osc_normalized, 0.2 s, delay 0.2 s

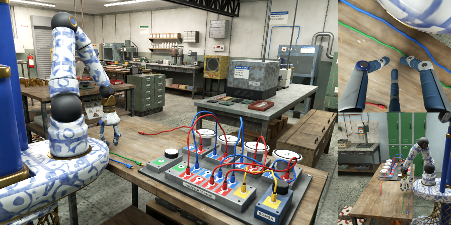R 311 74 906, -1 -12 -99, 1 99 -12, 28, tips 0 -22 147, 19 11 146, -19 11 146. Base. Camera -354 -839 1363, 74 62 -26, 65 -76 3

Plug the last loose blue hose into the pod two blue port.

[0.000, 0.000, 0.000, 0.000, 0.000, 0.000, 0.60, 0.000, 0.000, 0.000, 0.000, 0.000, 0.000, 0.000, 0.000, 0.000, -0.084, -0.220, 0.000]
